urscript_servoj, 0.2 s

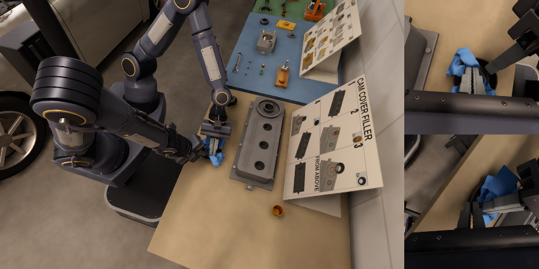R joints -24 34 -6 131 -5 -7 63, 398 -24 23, 36 39 -84, 57 62 54, 4. L joints -12 41 0 110 29 25 82, 438 1 23, 6 -54 -84, -99 -11 0, 2. Torso joints 501. Base. Camera 524 -397 739, -17 53 -83, 95 31 0
servoj([-0.4205, 0.5996, -0.1038, 2.2862, -0.0799, -0.1235, 1.1024]) # right
rq_move(245) # right
servoj([-0.2172, 0.7168, -0.0078, 1.9258, 0.5110, 0.4410, 1.4237]) # left
rq_move(251) # left
set_torso([0.501])
set_base([0.000, 0.000, 0.0000])

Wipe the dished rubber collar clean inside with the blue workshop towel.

servoj([-0.4256, 0.6029, -0.1083, 2.2834, -0.0795, -0.1147, 1.1005]) # right
rq_move(254) # right
servoj([-0.2282, 0.7040, -0.0157, 1.9253, 0.5075, 0.4540, 1.4349]) # left
rq_move(255) # left
set_base([0.000, 0.000, -0.0002])
